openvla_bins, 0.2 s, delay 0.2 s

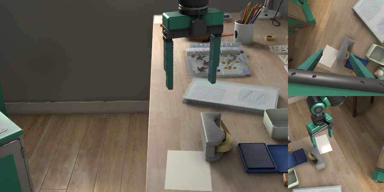R 114 -38 892, 3 89 46, 97 -14 20, 97. Camera 569, -4 -89 -46

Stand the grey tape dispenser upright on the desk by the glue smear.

147 147 134 128 145 136 193
